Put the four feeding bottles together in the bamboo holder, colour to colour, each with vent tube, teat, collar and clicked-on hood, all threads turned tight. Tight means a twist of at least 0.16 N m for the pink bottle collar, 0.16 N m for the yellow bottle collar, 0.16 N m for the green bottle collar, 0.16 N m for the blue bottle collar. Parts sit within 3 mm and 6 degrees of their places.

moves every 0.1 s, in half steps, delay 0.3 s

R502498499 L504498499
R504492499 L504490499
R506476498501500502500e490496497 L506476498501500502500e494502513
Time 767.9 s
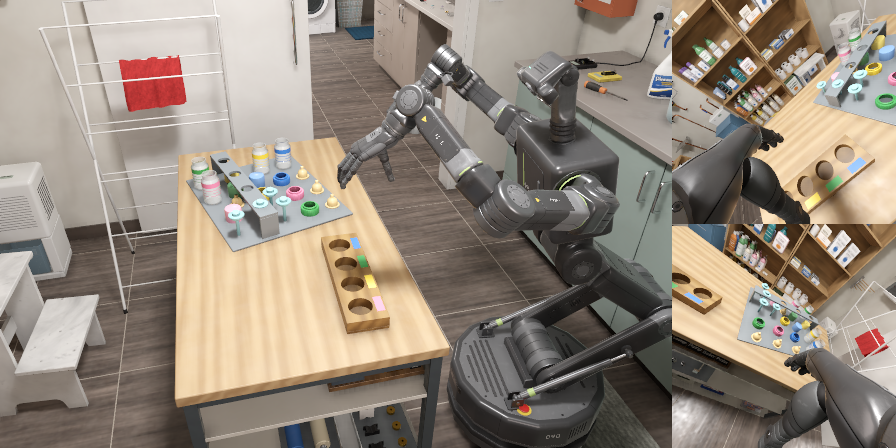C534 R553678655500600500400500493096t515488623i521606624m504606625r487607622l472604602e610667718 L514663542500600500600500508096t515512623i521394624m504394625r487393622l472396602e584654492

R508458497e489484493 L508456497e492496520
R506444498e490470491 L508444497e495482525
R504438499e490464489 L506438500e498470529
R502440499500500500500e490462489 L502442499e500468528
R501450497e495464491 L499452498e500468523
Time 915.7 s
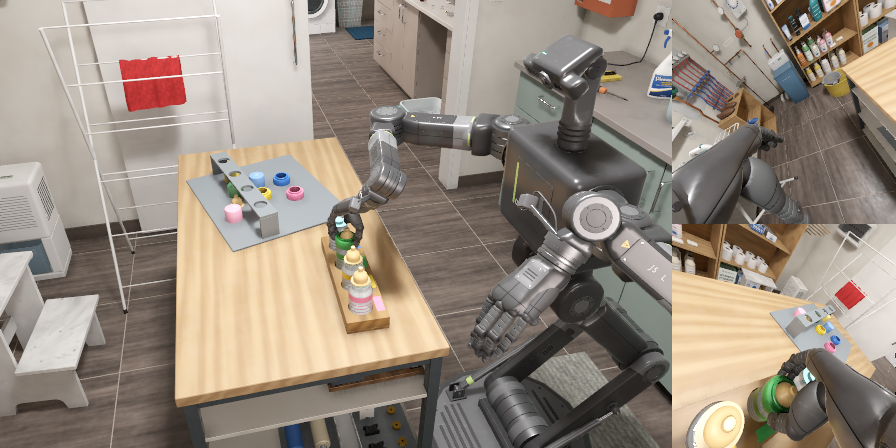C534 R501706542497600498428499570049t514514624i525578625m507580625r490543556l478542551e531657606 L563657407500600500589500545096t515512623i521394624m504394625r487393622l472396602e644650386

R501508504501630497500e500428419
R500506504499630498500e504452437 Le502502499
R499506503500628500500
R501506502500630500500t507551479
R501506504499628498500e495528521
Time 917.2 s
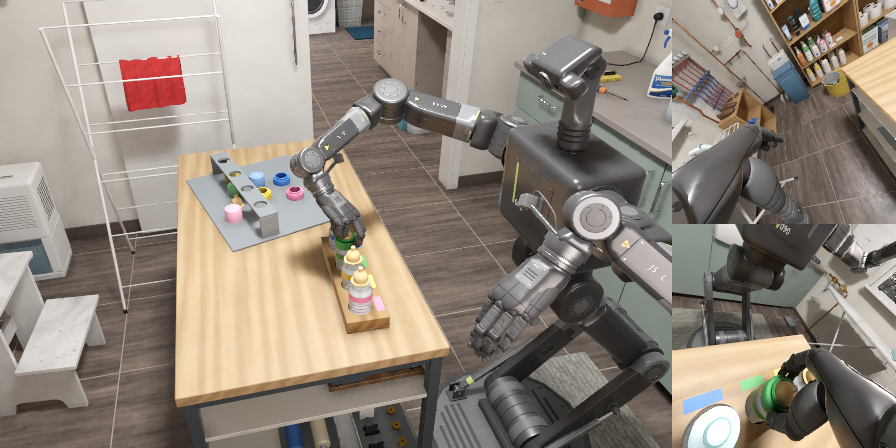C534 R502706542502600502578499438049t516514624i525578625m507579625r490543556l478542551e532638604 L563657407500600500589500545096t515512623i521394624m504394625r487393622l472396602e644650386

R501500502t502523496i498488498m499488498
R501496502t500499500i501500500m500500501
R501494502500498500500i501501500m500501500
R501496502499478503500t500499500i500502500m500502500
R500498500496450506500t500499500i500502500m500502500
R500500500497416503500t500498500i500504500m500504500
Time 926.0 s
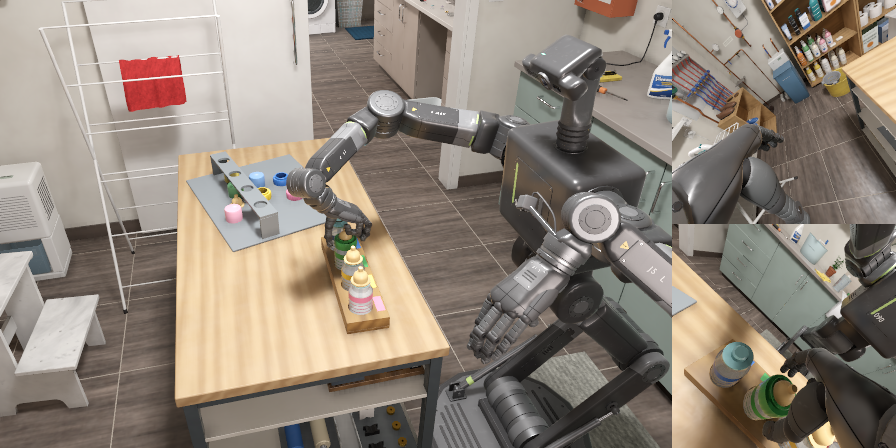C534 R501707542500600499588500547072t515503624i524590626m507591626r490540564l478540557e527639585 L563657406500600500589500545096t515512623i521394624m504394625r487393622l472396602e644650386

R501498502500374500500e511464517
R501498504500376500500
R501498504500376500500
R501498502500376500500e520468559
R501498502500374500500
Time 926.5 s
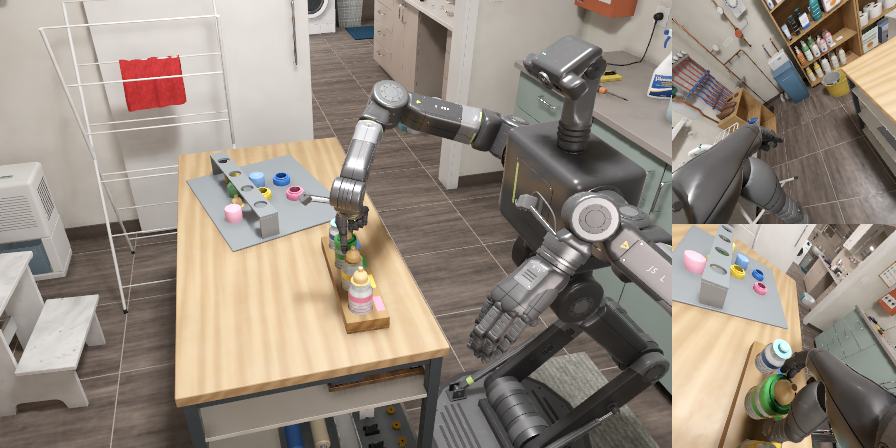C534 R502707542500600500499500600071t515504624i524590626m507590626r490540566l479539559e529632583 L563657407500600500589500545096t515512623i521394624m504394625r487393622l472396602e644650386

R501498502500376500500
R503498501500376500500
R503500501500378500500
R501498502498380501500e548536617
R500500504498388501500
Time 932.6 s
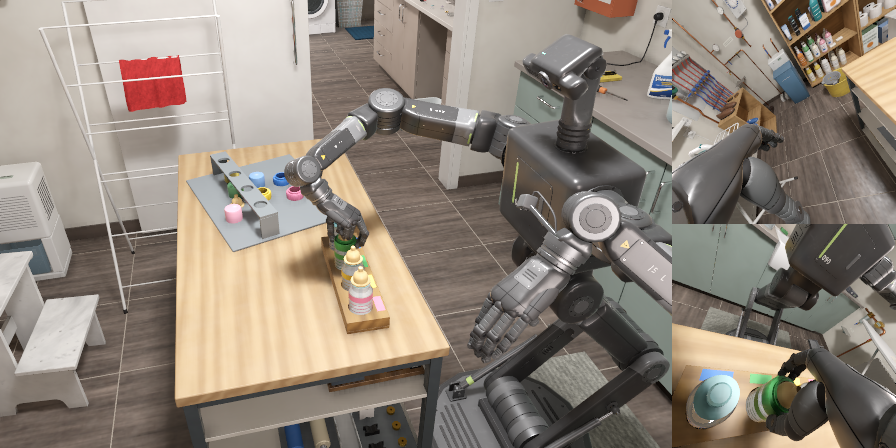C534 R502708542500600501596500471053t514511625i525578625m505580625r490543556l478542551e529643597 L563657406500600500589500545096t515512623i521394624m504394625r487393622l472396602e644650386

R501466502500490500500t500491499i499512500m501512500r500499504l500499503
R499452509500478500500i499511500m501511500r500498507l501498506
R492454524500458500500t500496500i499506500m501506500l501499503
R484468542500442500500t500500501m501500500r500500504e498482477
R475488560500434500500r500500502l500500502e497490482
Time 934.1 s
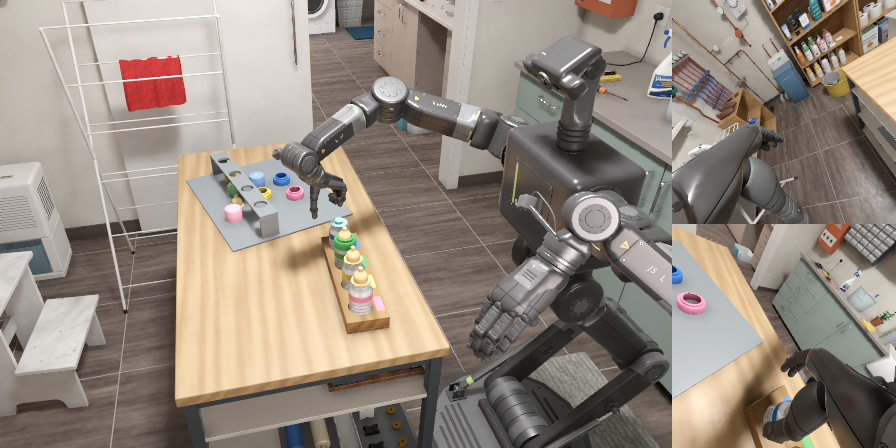C534 R488703574499600500569500572074t515502625i523592625m506592625r490540566l478540559e531635599 L563657407500600500589500545096t515512623i521394624m504394625r487393622l472396602e644650386

R467520589501430502500
R467522589501430502500
R466522587500430500500e543530580
R466522587501430502500e547536581
R466522587501430502500e553534579
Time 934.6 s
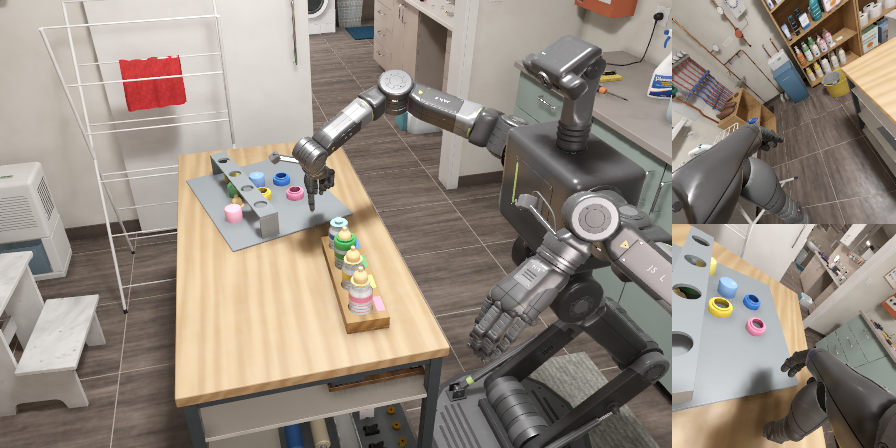C534 R479709598500600500511500599074t515502625i523592625m506592625r490540566l479539560e537635613 L563657407500600500589500545096t515512623i521394624m504394625r487393622l472396602e644650386

R466520587499430503500e556532571 Le500498500
R466520587499430503500e556532565
R466522587499430503500
R466522585501430502500
R467522585501432502500
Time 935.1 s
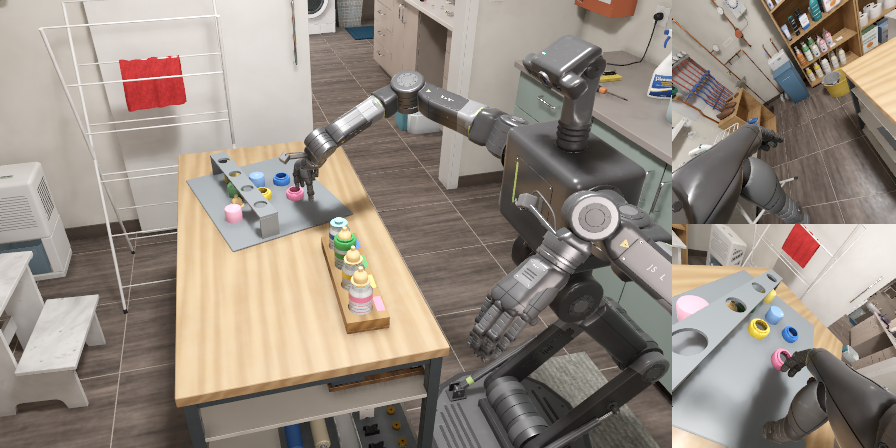C534 R470714619501600499453501588074t515502625i523592625m506592625r490540566l479539560e548642631 L563657407500600500589500545096t515512623i521394624m504394625r487393622l472396602e644650386

R471518577499438503500
R477512558499454503500
R484506538499468503500
R491502521499482503500
R497500510501492502500
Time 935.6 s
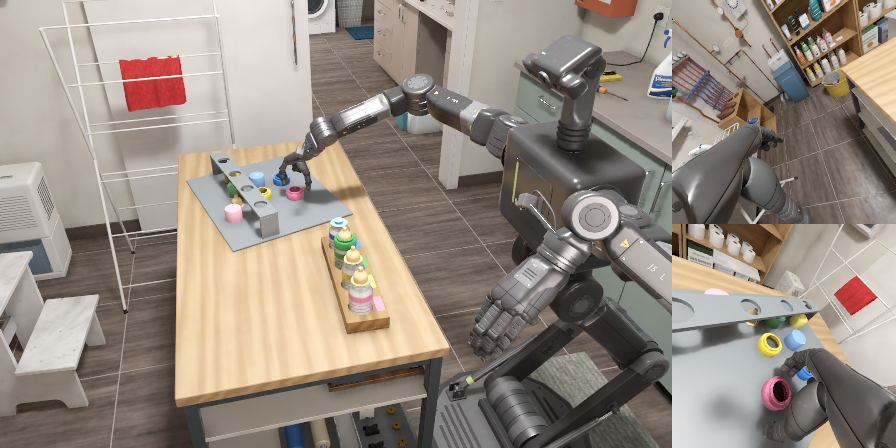C534 R463719639501600500413501550074t515502625i523592625m506592625r490540566l479539560e558648641 L563657407500600500589500545096t515512623i521394624m504394625r487393622l472396602e644650386

R500500504501498502500
hold
hold
hold
hold
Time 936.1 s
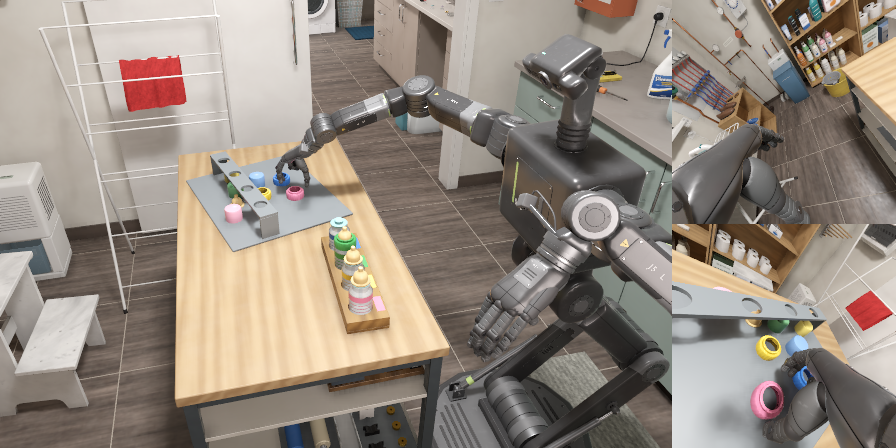C534 R461720643500600500408500539074t515502625i523592625m506592625r490540566l479539560e559650641 L563657407500600500589500545096t515512623i521394624m504394625r487393622l472396602e644650386

hold
R499496498
hold
hold
R501498497
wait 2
R500512500
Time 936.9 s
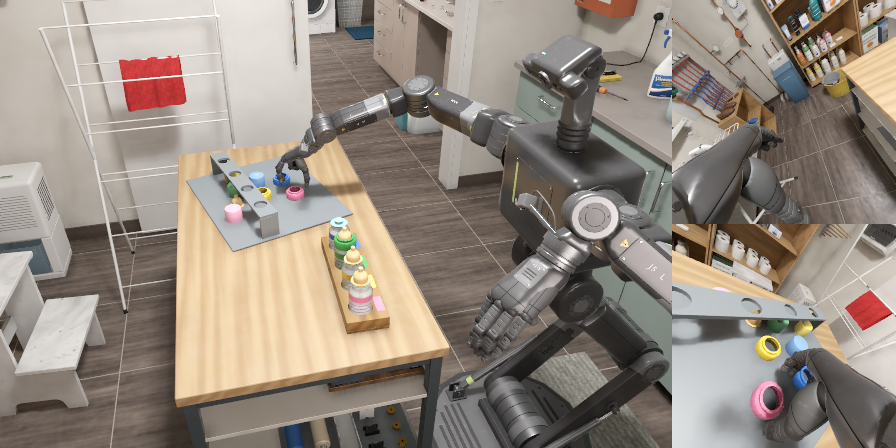C534 R461720643500600500408500540074t515502625i523592625m506592625r490540566l479539560e559650642 L563657407500600500589500545096t515512623i521394624m504394625r487393622l472396602e644650386

R500528500
R500536500
R500532500
R499528498
R502524499
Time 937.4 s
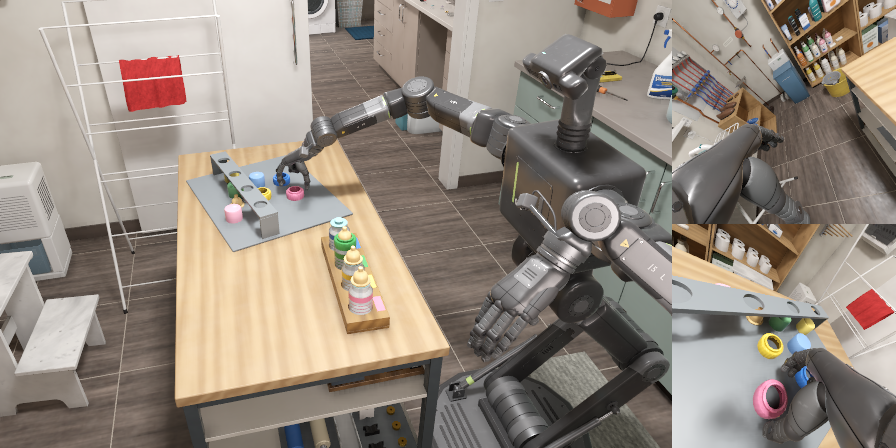C534 R461723643500600500408500540074t515502625i523592625m506592625r490540566l479539560e558650641 L563657407500600500589500545096t515512623i521394624m504394625r487393622l472396602e644650386

R502514499
hold
hold
hold
Rt500503499i500494500m500495500
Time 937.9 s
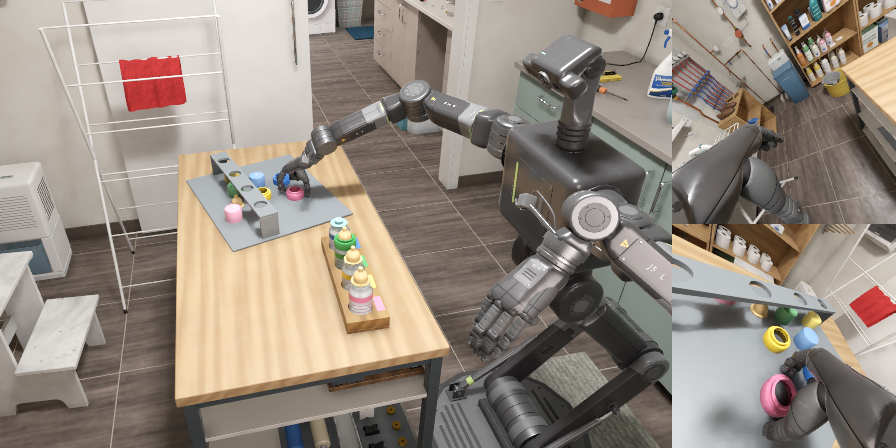C534 R461730643500600500408500539074t515502625i523592625m506592625r490540566l479539560e557653640 L563657407500600500589500545096t515512623i521394624m504394625r487393622l472396602e644650386

hold
Rt500504500i500494500m500495500
Rt500506500i500494500m500495500
Rt500506500i500494500m500495500
Rt500505500i500495500m500495500
Rt500505500i500495500m500495500
Rt500505500i500495500m500495500
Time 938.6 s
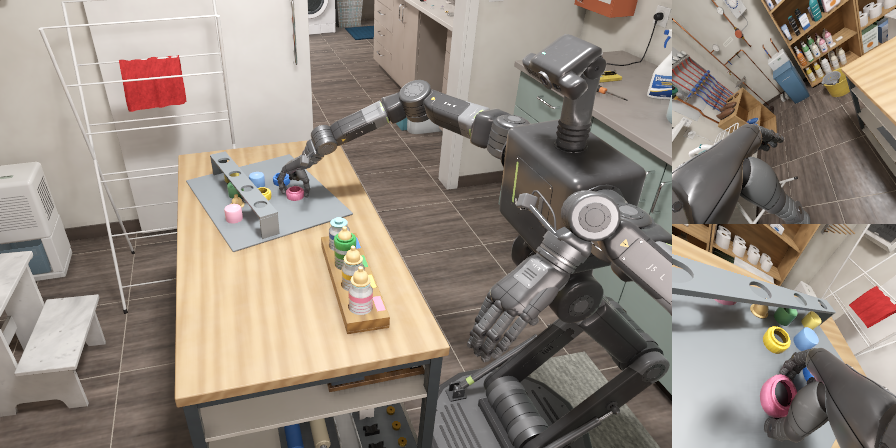C534 R461730643500600500408500539061t515508624i523583625m506585625r490540566l479539560e557653640 L563657407500600500589500545096t515512623i521394624m504394625r487393622l472396602e644650386

Rt500499500i501500500m500499500
Rt501512499i500496500m500496499r500500499l500500499
Rt502524497i499490499m500490498r500500497l500500497
Rt502534493i498485497m499485496l501500497
R500482500500498500500t502531493i498484497r500500497
R500454500500494500500t502532493i498482497m500483496r500500497l501501497
R505422483500484500500m500483496
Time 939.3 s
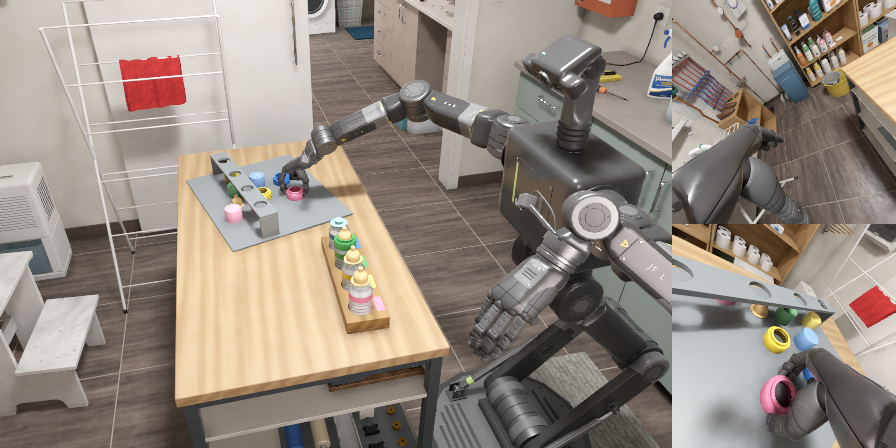C534 R461730643500600500408500539052t515513624i524579625m506580625r490540565l479539559e557653640 L563657407500600500589500545096t515512623i521394624m504394625r487393622l472396602e644650386

R516404456500474500500t502532492r500500497e534470524
R528408421500470500500t502533492r500500497l500500498
R539428392500468500500
R544452373500468500500r500501497l500500498
R546464366499470498500
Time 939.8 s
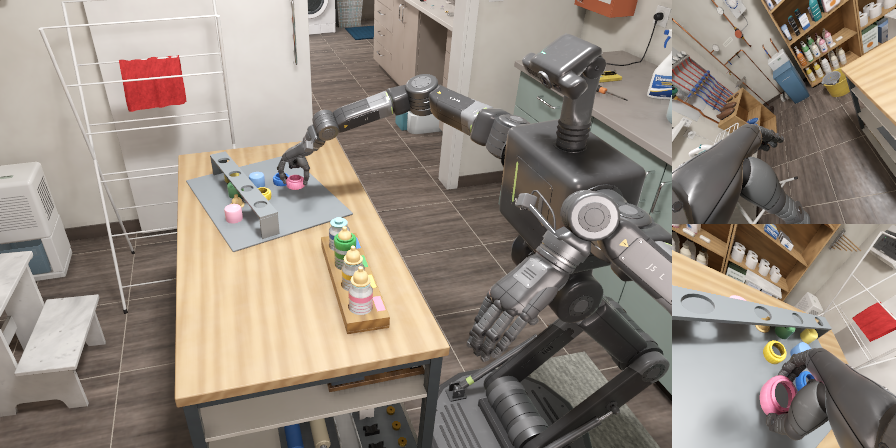C534 R462714638500600500404500528050t515513624i524578625m506579625r490540560l479540554e561649643 L563657407500600500589500545096t515512623i521394624m504394625r487393622l472396602e644650386

R545466364499470498500
R545468364499470498500r499501499l500501499e490484491
R545468364499470498500e482476485
R546468366500470500500
R545466364500470500500r500502499l500501499
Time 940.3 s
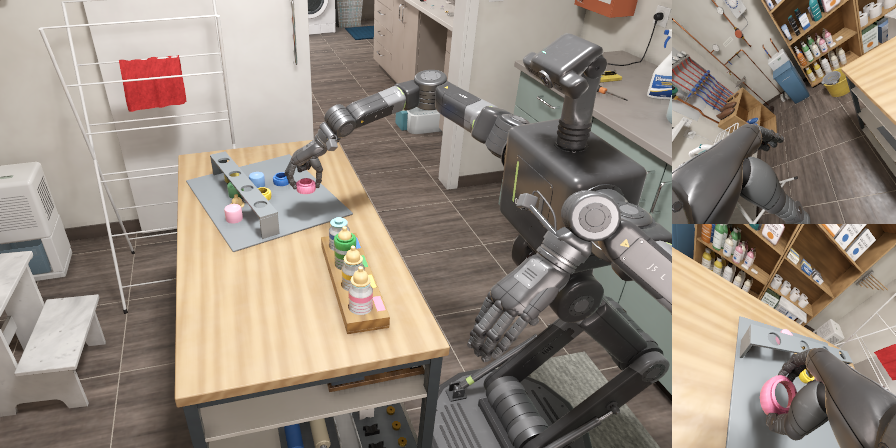C534 R473703606499600500400499502050t515513624i524578625m506579625r490541557l479540552e566646646 L563657407500600500589500545096t515512623i521394624m504394625r487393622l472396602e645649386

R546466366497470499500
R546466366497470499500e458470462
R548468365499470498500e453464453
R545466364500470500500e450460446
R545466364500470500500
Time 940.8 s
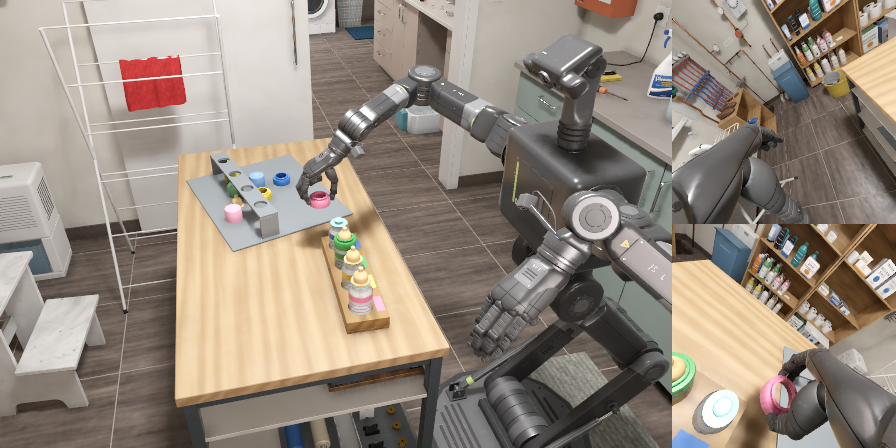C534 R485695573500600500403500476050t515513624i524578625m506579625r490543556l478542551e559641641 L563657407500600500589500545096t515512623i521394624m504394625r487393622l472396602e644650386

R548468365499470498500
R547468367499470498500
R547466367497470499500e452466417
R545466368498470501500e458460411
R544476371498470501500
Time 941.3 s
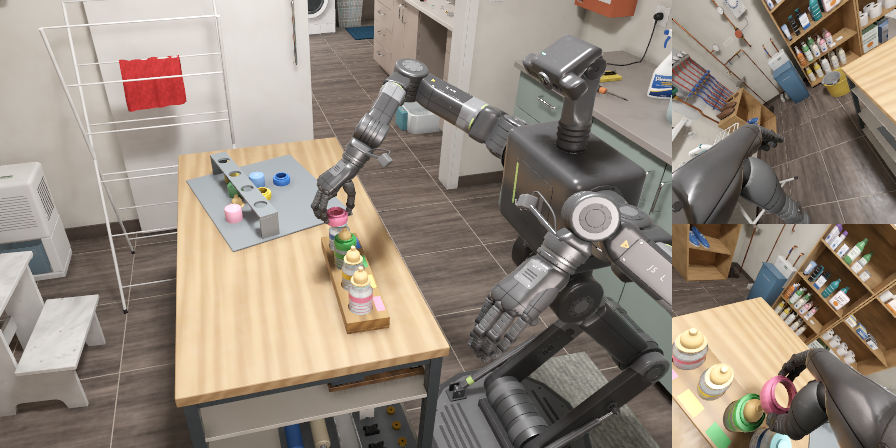C534 R497687539500600500412500452050t515513624i524578625m506579625r490543556l478542551e547632627 L563657407500600500589500545096t515512623i521394624m504394625r487393622l472396602e644650386

R546494372498466501500
R536516397497468499500
R522534439498474501500
R508538480500486500500
R502526499498492501500
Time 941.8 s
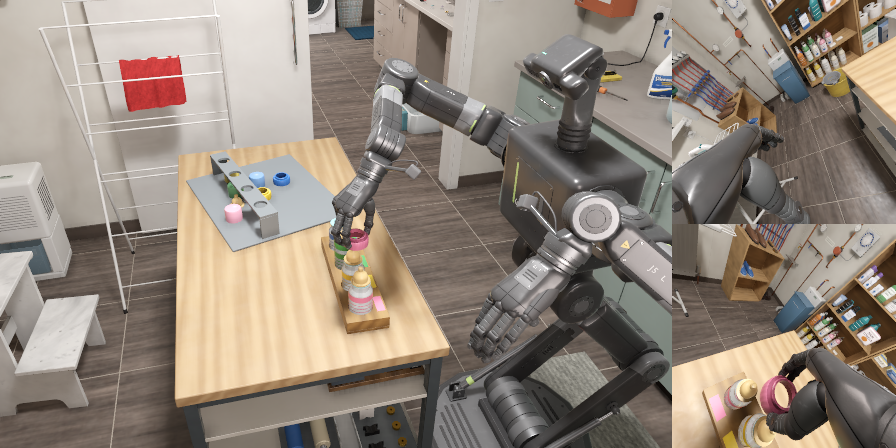C534 R508682506500600500428500430050t515513624i524578625m506579625r490543556l478542551e536625604 L563657406500600500589500545096t515512623i521394624m504394625r487393622l472396602e644650386

R501512502
hold
hold
hold
hold
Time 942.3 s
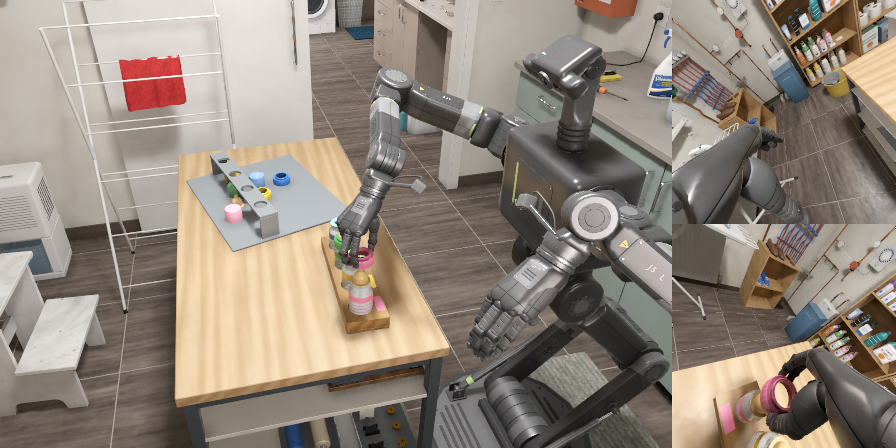C534 R510689500500600499436499423050t515513624i524578625m506579625r490543556l478542551e532629598 L563657407500600500589500545096t515512623i521394624m504394625r487393622l472396602e644650386

hold
hold
R501498502
R501498504
hold
R500498504
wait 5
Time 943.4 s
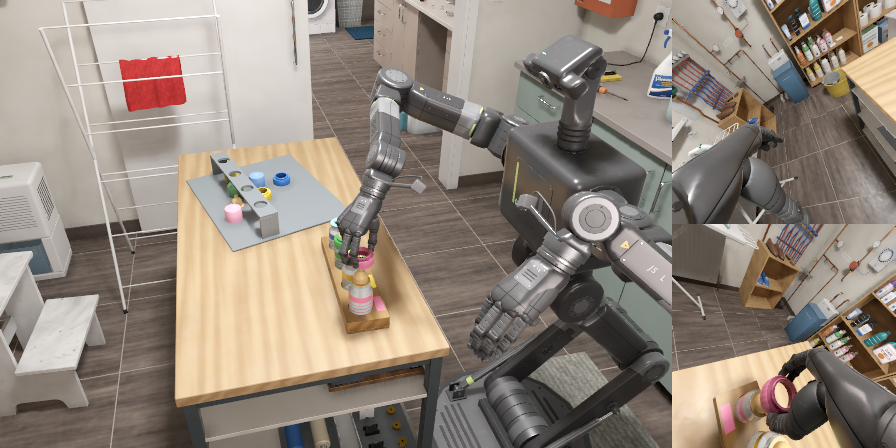C534 R510689501500600499436499423050t515513624i524578625m506579625r490543556l478542551e532629598 L563657407500600500589500545096t515512623i521394624m504394625r487393622l472396602e644650386

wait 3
R500514500499500496500t501533492
R500532500498500494500
R500542500
R501536502e495514498
R501536502e495510493
R501534502
R501536502
R501532502
